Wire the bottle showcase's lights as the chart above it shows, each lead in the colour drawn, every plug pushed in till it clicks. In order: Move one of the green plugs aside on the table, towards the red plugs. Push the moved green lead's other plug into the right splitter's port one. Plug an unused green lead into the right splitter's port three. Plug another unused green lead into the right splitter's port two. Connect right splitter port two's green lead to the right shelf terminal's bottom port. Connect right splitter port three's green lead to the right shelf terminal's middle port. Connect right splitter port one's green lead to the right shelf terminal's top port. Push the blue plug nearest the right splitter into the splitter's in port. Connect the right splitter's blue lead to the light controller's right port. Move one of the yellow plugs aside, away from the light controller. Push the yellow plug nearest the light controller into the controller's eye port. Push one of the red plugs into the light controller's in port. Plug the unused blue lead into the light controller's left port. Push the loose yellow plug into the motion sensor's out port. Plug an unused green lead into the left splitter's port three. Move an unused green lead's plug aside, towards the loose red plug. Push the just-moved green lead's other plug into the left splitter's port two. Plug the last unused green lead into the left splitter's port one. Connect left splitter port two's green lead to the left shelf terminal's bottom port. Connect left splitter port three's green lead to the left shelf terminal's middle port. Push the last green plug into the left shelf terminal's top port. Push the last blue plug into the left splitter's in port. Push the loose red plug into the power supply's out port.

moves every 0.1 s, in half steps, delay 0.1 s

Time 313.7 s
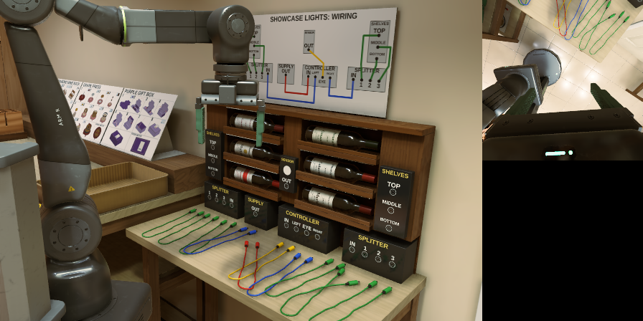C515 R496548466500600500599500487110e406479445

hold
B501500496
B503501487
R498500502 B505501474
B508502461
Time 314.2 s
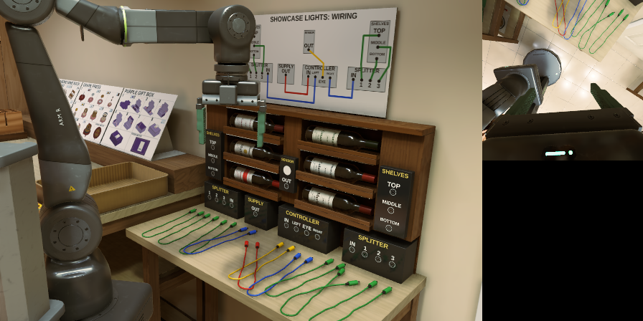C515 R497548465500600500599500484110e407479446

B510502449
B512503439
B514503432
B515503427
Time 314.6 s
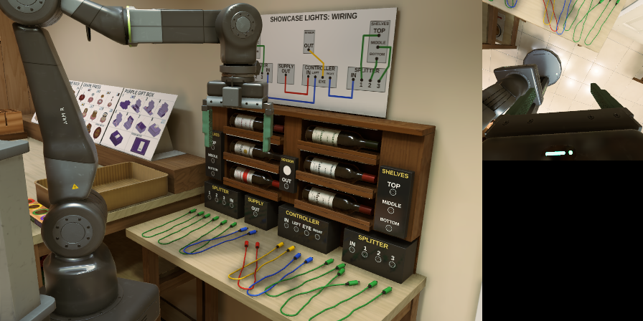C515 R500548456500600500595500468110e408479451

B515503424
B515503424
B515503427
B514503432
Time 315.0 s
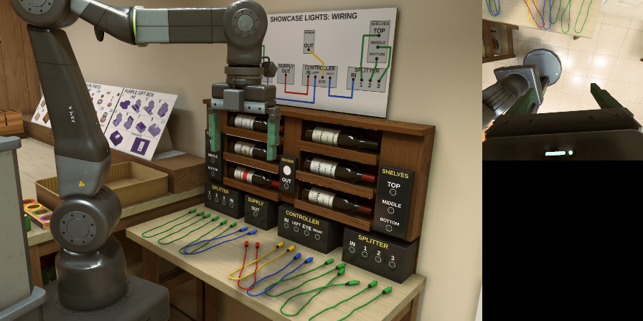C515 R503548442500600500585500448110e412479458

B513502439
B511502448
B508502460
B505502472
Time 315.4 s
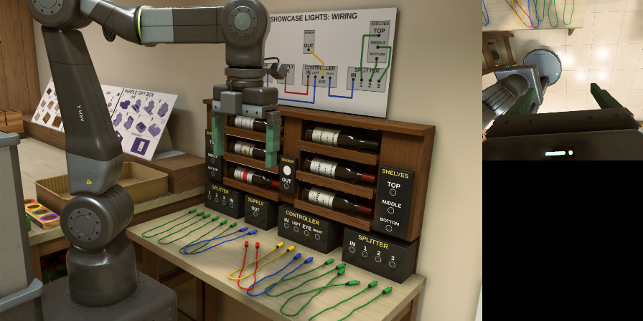C515 R503548432500600500575500434110e416479464

B502501485
hold
hold
hold
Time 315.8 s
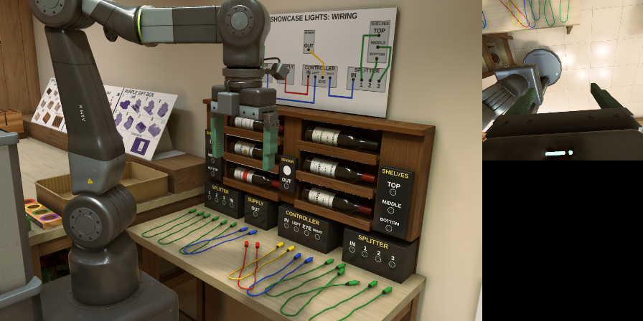C515 R502548430500600500573500431110e417479465

hold
R500502502
R500510502e500510500
R500520502e500522500
R500528502e500532500
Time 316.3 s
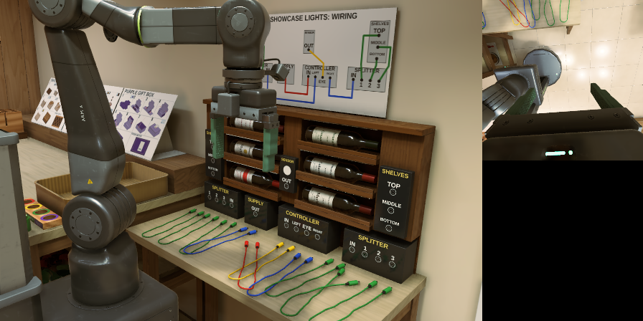C515 R502548430500600500573500431110e417479465

R500536500e500538500
R500546500e500542500
R500554502e502542500
R500550502e500542500
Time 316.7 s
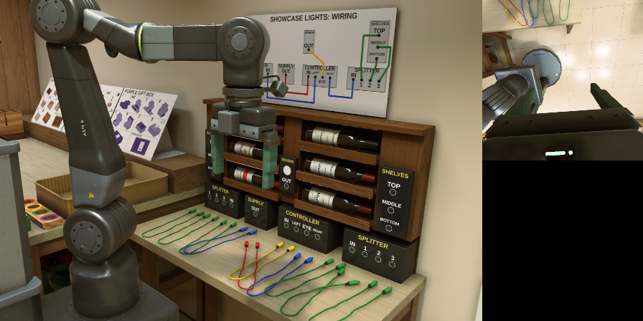C515 R502557430500600500573500431110e417487465

R498542502e500542500
R498540502e498542500
R500540502e500542500
R500542500e500542500
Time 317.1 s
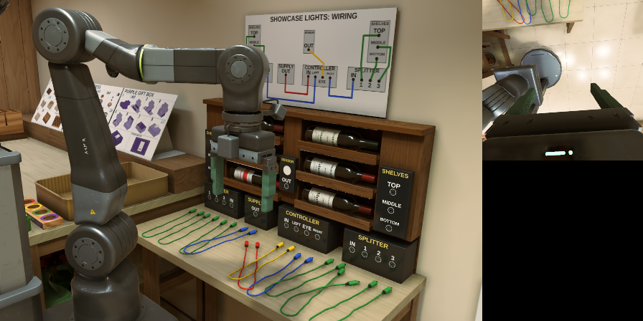C515 R502567430500600500573500431110e417496465

R500540500e500542500
R500542502e500542500
R500540502e500542500
R498542502e500542500
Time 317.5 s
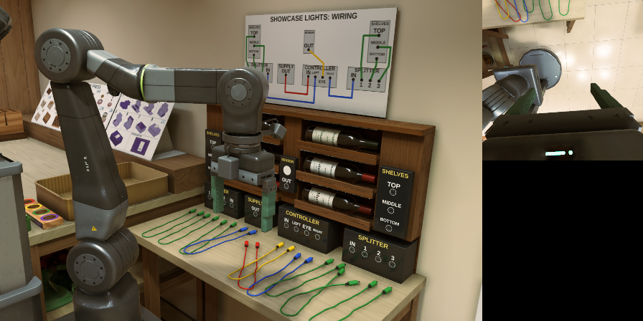C515 R502576430500600500573500431110e418505465

R498540502e500542500
R500540502e500542500
R500540500e500542500
R500542500e500542500
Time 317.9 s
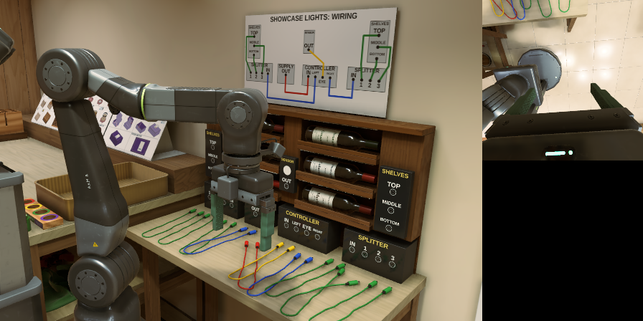C515 R502584430500600500573500431110e417514465

R500540502e500542500
R500540502e500542500
R500540502e500542500
R500542500e500542500
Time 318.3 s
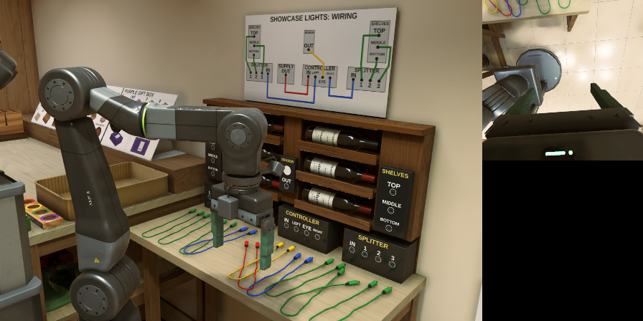C515 R502593430500600500573500431110e417523465

R500542500e500542500
R500540502e500542500
R500532502e498542500
R498522502e498536500
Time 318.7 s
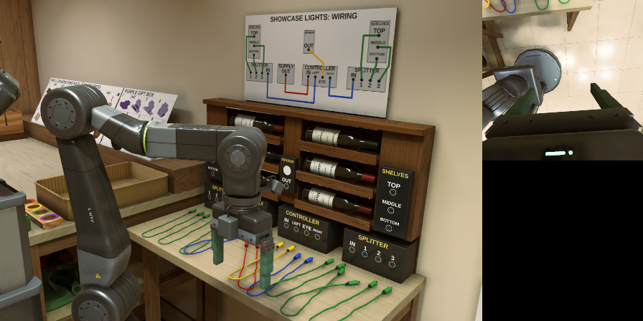C515 R502602430500600500573500431110e418532465

R498514500e498520500
hold
hold
R500500502
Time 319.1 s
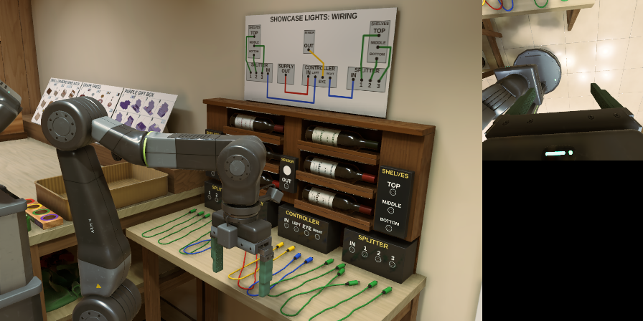C515 R502606430500600500573500431110e417537465

hold
hold
R514502518502500498460
R529504538505502495460
R544506559507502493460
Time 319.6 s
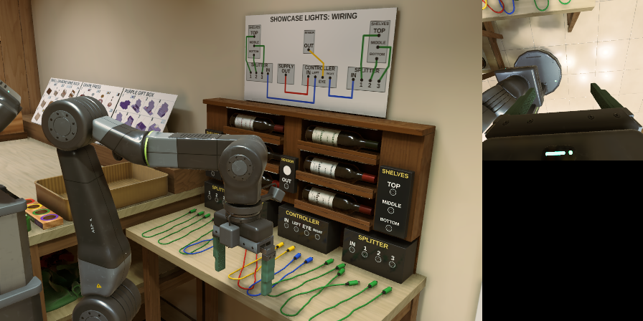C515 R504607432501600501572500431110e418537465

R554508572509502491500
R567510586512504490460
R573510595512504486474
R575512601514504484500
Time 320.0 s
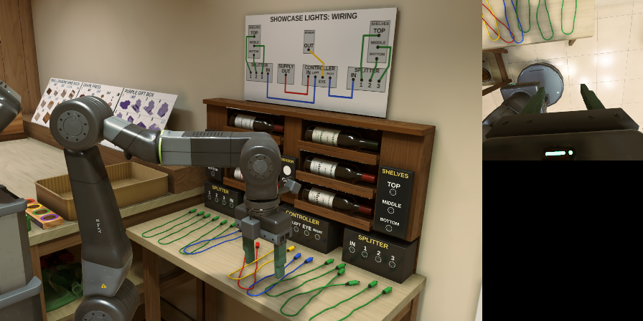C515 R517608448508599508571500429070e422537463

R572514603519506482500
R568518607523508477500
R560522605526508471500
R538524586526508471500
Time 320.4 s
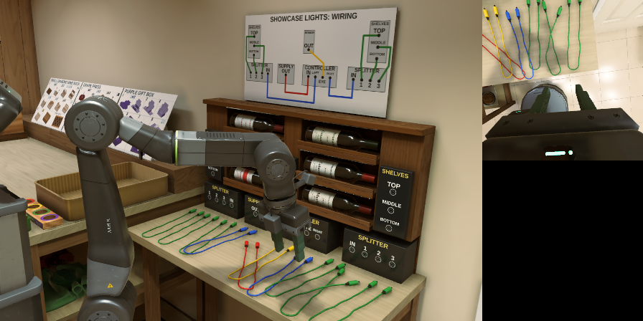C515 R532612471523595520567500426050e428537463

R520522561524508473500
R505516535517508478500
R499510518512506486500
hold
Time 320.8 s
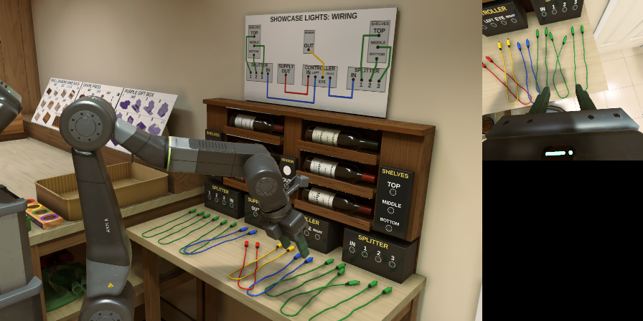C515 R536616482539586532563500422050e425537462

R498500502
hold
hold
R515508510500504498480
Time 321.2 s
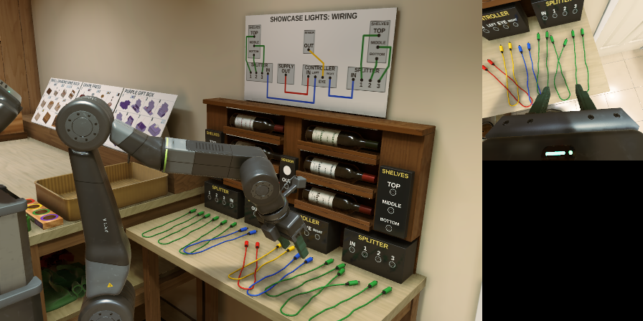C515 R536617483541585533563500422050e423537462

R531516521500508498500
R546526533500510500500
R559532541500514500500
R570538546500518500500
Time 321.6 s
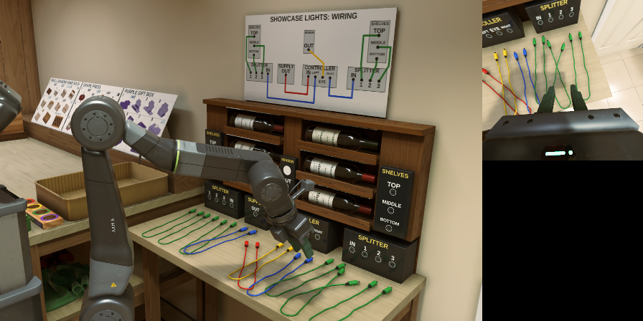C515 R542620487543585531559500419030e430537463

R576542551500520500500
R579542554500520498500
R579542554500520498500
R579542554500520498500
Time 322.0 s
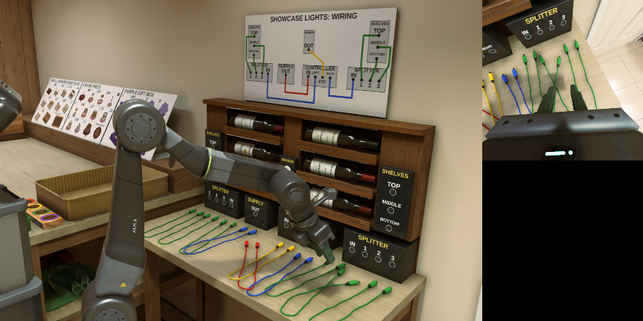C515 R560630499547585524545500411030e447539470

R578542551500520498500
R567536544500518500500
R554526536500514498500
R537516525500510498500
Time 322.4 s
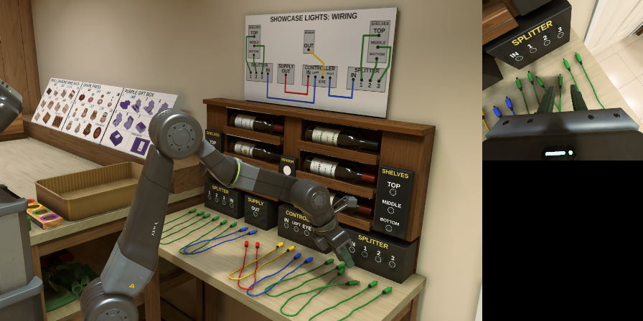C515 R574638508549585518534500406030e465545480

R522510517500506498500
R511506508
R504502503500502500500
hold
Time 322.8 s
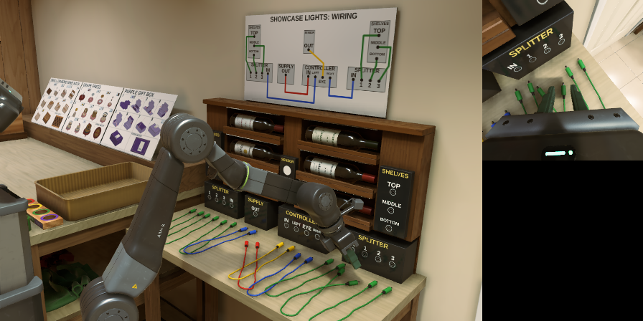C515 R580641512551585515529500404030e471548484

R498498500
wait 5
R496496497
hold
hold
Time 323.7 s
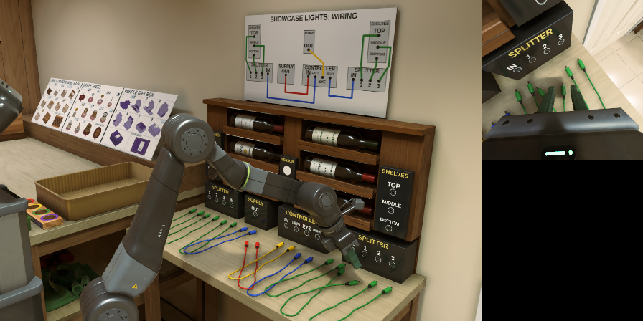C515 R580641512551585515528500404030e471548484

hold
R498514500502502498500
R498530500
R498544498500502500500
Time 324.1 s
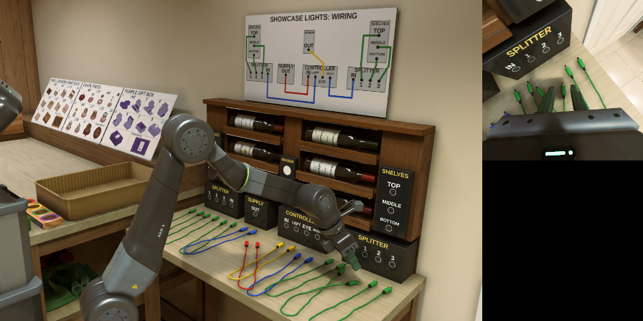C515 R580643512551585515527500404030e471549484

R498550498
R498546500500502500500
R498534500
R496520499
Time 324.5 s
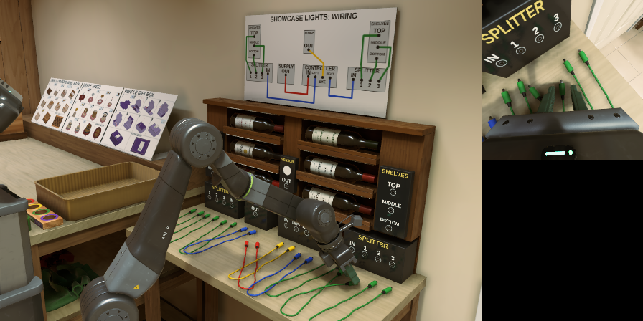C515 R580652512551585514526500404030e475551486

R498512500
R498506500
hold
hold
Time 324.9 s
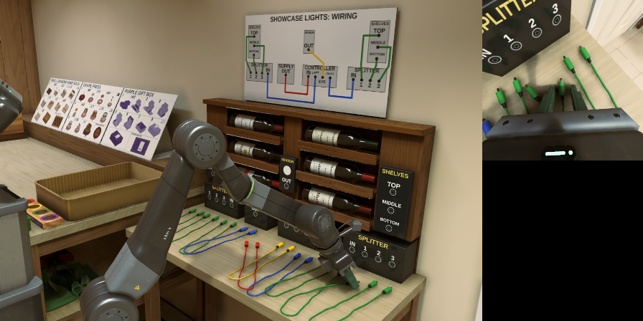C515 R580656512551585514526500404030e477552487

hold
R498498500500500500470
hold
hold
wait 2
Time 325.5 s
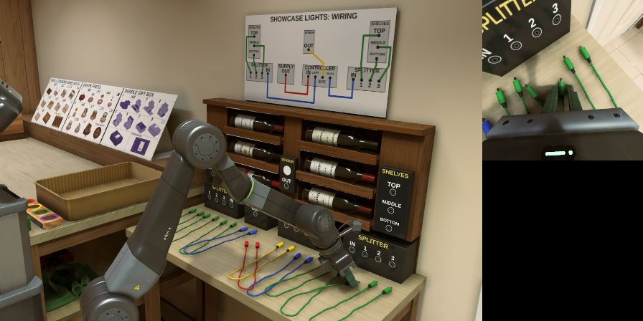C515 R580656512551585514526500404012e477552487

hold
R496488499
R494472501
R488452502
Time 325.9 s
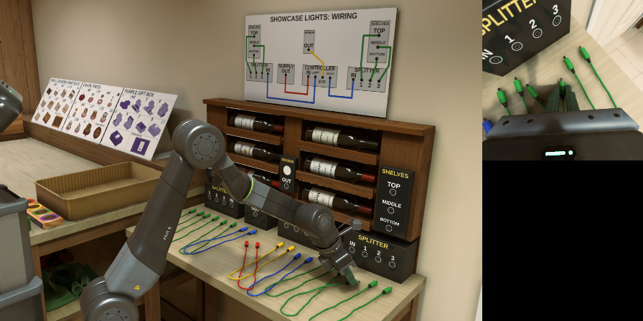C515 R580655512551585514526500404012e477552487

R483436504
R468430510500492500500
R445438516500480500500
R422460521500468500500
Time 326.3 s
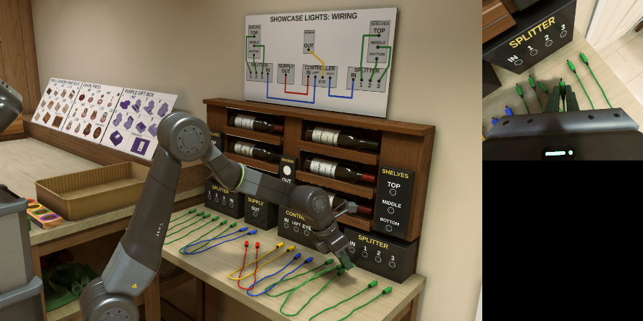C515 R575641513551585516530500405012e469547484

R410486526500458500500
R403504529500454500500
R401508528500452500500
R399508528500452502500
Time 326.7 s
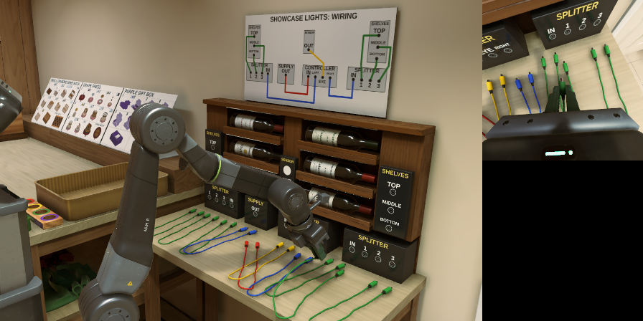C515 R556639519544584530558499418012e455542478

R399510528500452502500
R399510528500450502500
R399510528500450502500
R399510528500452502500
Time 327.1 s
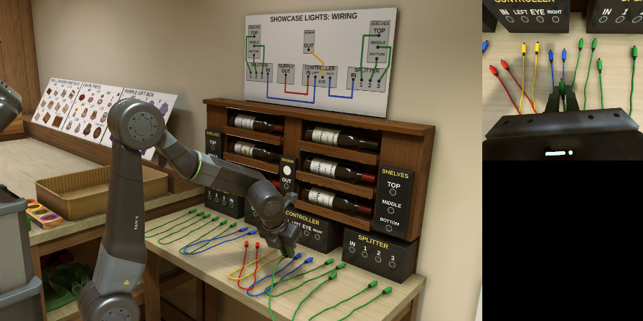C515 R534641525530585544583499444012e445539474

R399510528502452500500
R399508528502450500500
R399510528500450502500
R401516526500452502500
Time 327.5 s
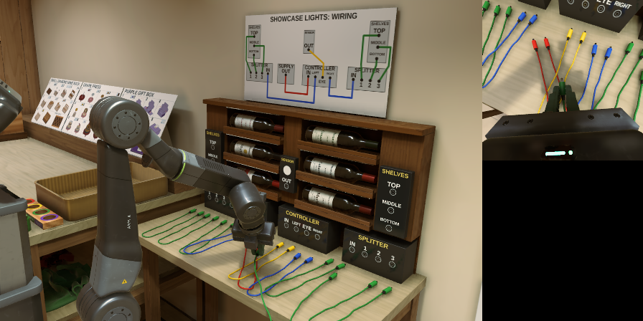C515 R513643531513585552597499477012e437538470

R404524525500454502500
R425534520500464500500
R458544510500480500500
R483544504500492502500
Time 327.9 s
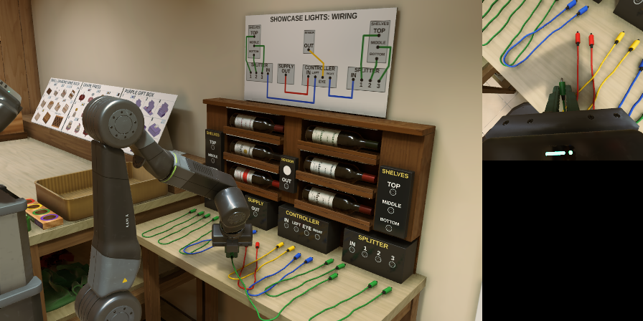C515 R496648536499585553600499504012e435537469

R496530501
R500518500
R500506498
hold
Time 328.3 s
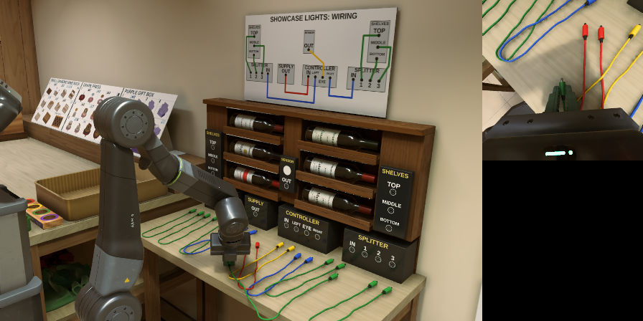C515 R494655536496585553600500507012e439538473

hold
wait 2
R500500500
R502500502
hold
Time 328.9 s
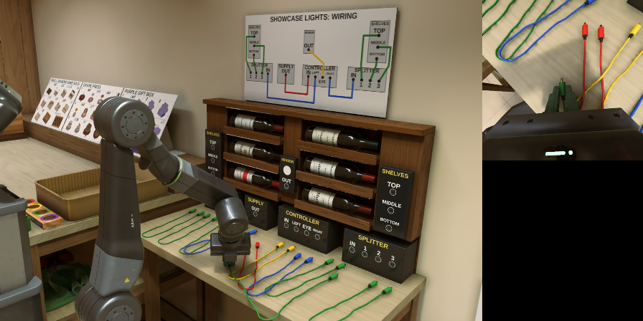C515 R494655536496585553600500507012e439538473

R500500500
hold
hold
R500500500500500500518
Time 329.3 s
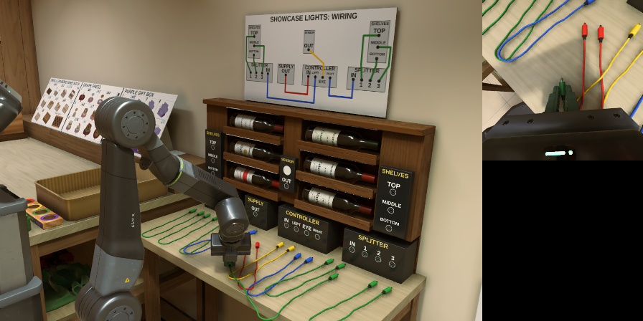C515 R495655536496585553600500507012e440538473

hold
hold
hold
hold
hold
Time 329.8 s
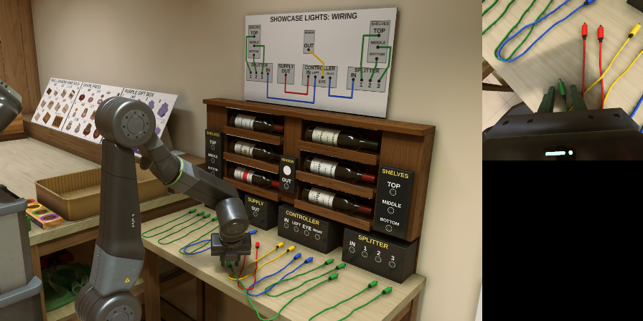C515 R495655536496585553600500507030e440538474

hold
hold
hold
hold
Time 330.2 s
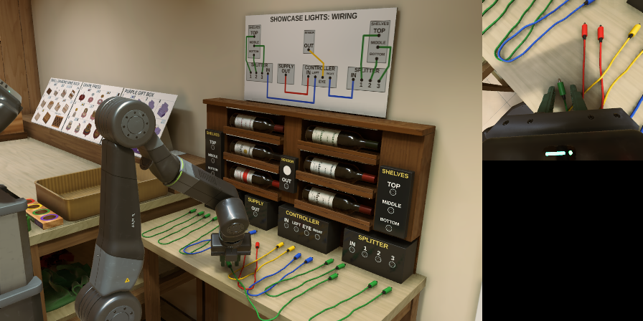C515 R495655536496585553600500507030e440538474

hold
R498496500
R498478500
R500458500
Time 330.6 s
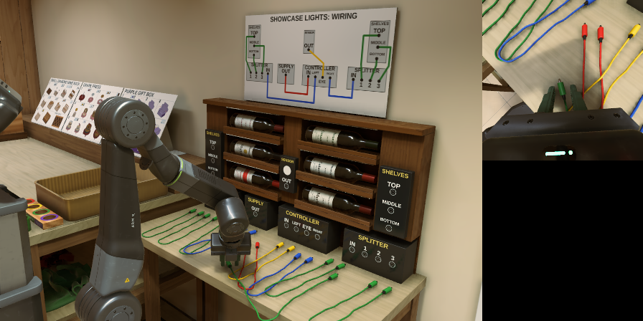C515 R495654536496585553600500507030e439538473

R504436499500502500500
R517424496500506500500
R552436487500518500500
R590460480500532500500
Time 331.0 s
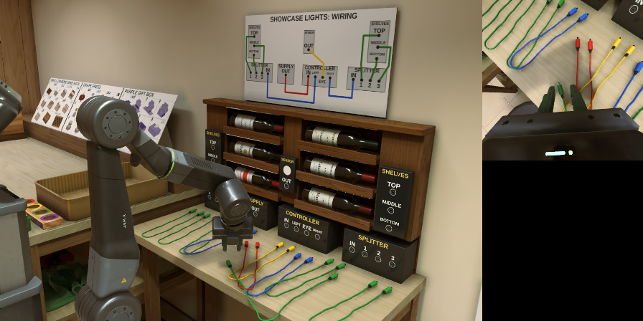C515 R497641536498585553600500504030e432537467

R612480477500542500500
R616490476500544500500
R619494474500544498500
R619494474500544498500
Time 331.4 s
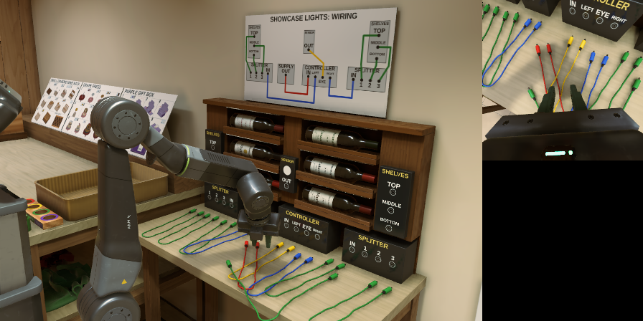C515 R521636531513585551597500474030e438538470

R617492474500544498500
R617494474500544500500
R617498474500544498500
R613504476498542498500
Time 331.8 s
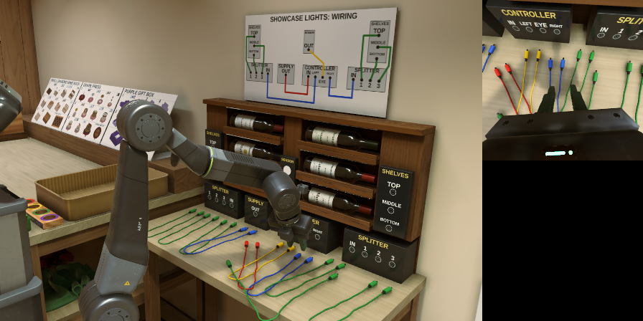C515 R543635526527585546585501448030e449540475

R596514479498536498500
R575522484500526498500
R550520489500518498500
R529516492500512498500
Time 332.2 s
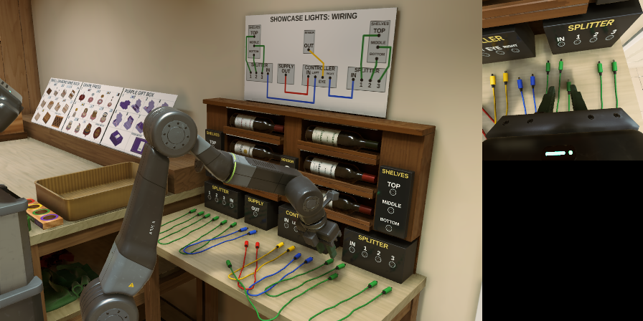C515 R565639521539585536568500427030e462544479

R514510498
R506504499500502500500
hold
hold
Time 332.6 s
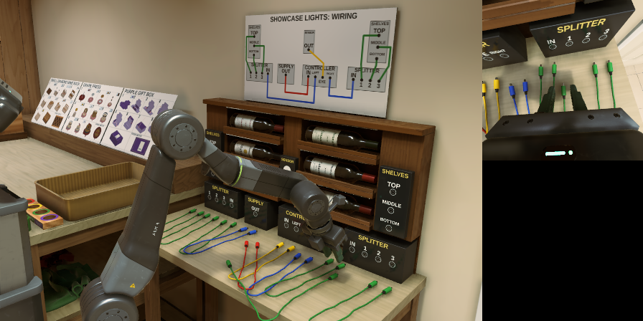C515 R569640520540585535565500424030e466546481

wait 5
R496498499
hold
hold
hold
R496514499
R496530497
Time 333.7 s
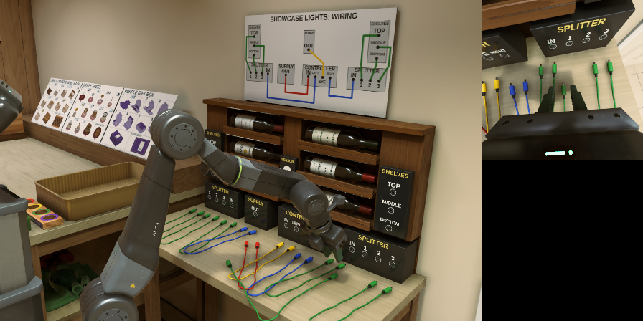C515 R568640520540585535565500424030e466546481

R498544500
R498550500500502500500
R498548500
R498536500
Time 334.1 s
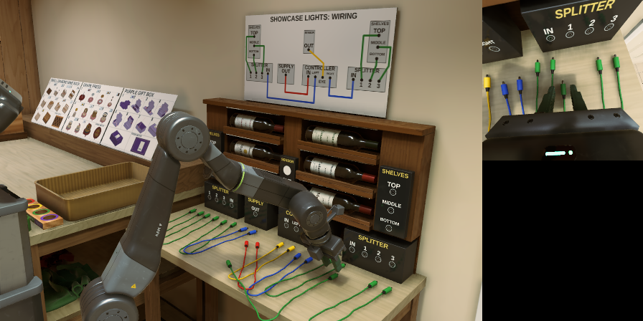C515 R568649520540585534565500424030e469547483

R498522500
R496512499
R498504500
hold
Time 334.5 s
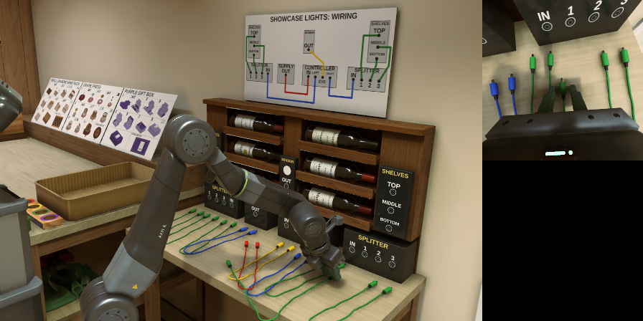C515 R568655520540585534565500424030e472549484

hold
hold
R498498498500500498470
hold
hold
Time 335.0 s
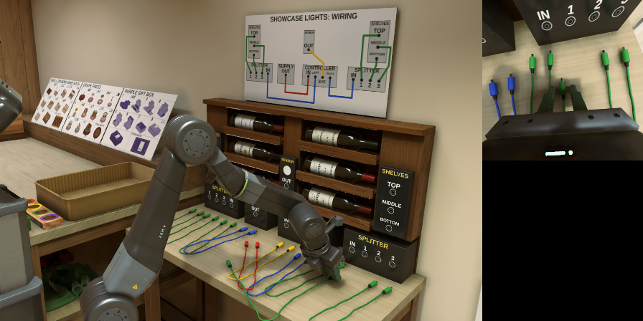C515 R568656520541585534565500424030e472549484

hold
hold
hold
R498490500
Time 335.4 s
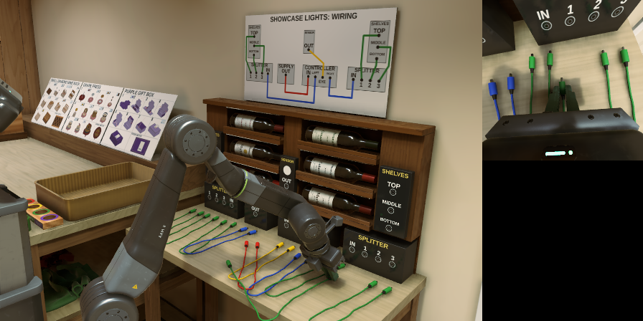C515 R568656520541585534565500424011e472549484

R500476502
R504458503
R508442503
R518434504500498500500
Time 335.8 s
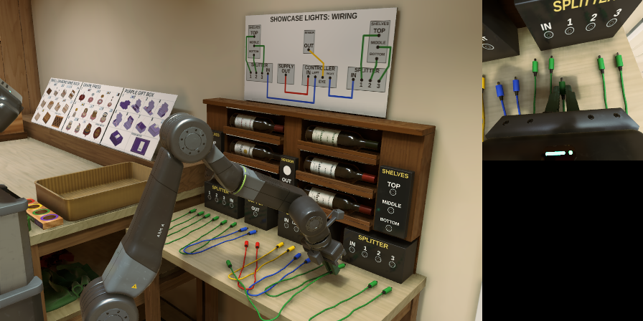C515 R569650520541585534565500424011e470548483

R533432511500494500500
R550448517500490500500
R566476521500488500500
R566504521500488500500
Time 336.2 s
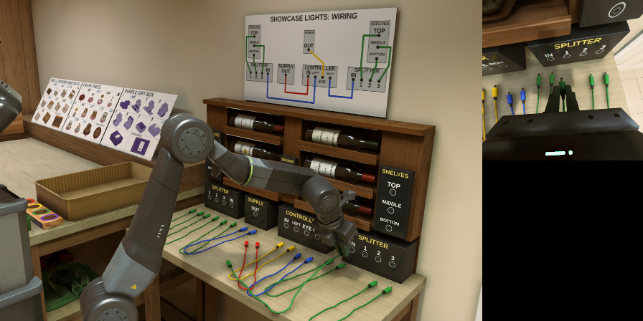C515 R578637523539585536569500427011e471548482

R548524519500492500500
R528530514
R513524510502498498500
R503516507
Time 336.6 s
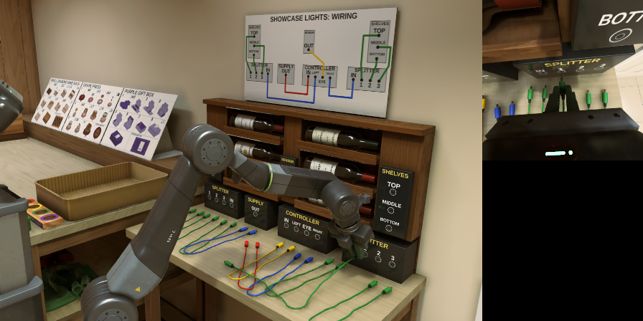C515 R587643527537585538572500431011e482555486

R500508502
hold
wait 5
R498500502
R501500504
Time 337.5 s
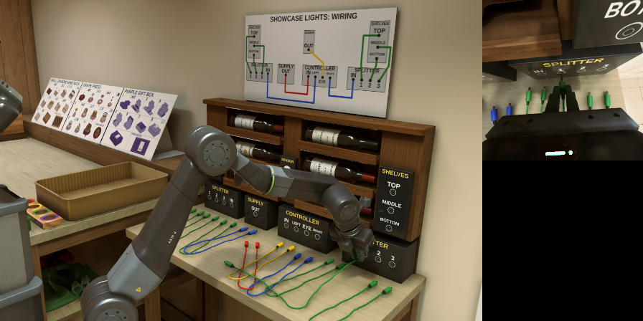C515 R588644528537585539572500431011e483556487

R505500507
R505498509
R505498509
R505498507
